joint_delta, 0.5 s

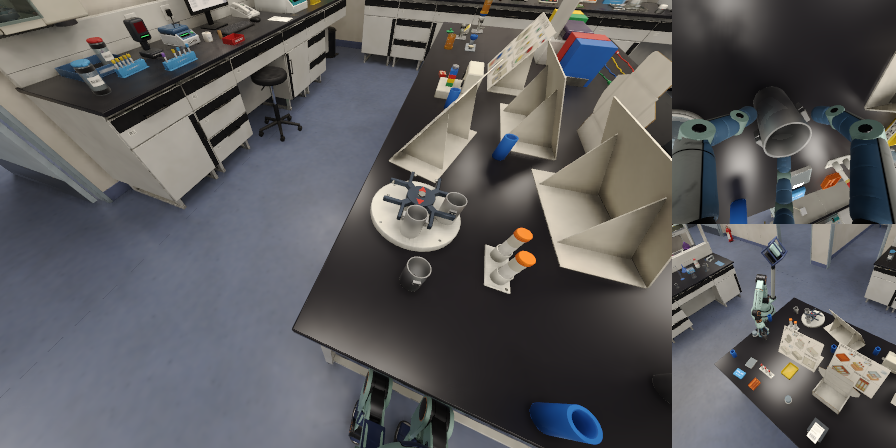R joints 56 7 117 37 35 -57, 308 -363 74, 34 -15 -93, 84 -39 37, 69, tips 0 -42 147, 37 21 147, -37 21 147. Torso joints 128. Base. Head 23 53. Camera 56 239 549, 55 23 -80, 39 -92 0

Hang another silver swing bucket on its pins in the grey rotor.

R500500500500500500480t500509500i493496500m510494500 B500500500
